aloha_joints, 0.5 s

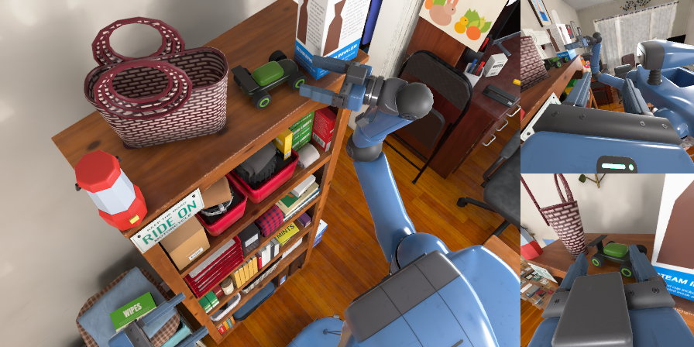R joints 23 106 98 52 -107 18, 508 -215 1926, 90 43 -3, 43 -90 0, 78. L joints 52 99 81 147 -90 159, 300 299 1901, -10 -100 -1, -93 9 -36, 57. Torso joints 830. Camera 115 292 2627, 36 -32 -87, -68 -73 -2
[0.902, 1.726, 1.419, 2.570, -1.579, 2.770, 0.61, 0.402, 1.846, 1.706, 0.904, -1.870, 0.321, 0.83, 0.830]

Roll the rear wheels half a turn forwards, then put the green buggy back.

[0.902, 1.727, 1.420, 2.570, -1.578, 2.771, 0.61, 0.411, 1.847, 1.703, 0.913, -1.866, 0.322, 0.83, 0.830]
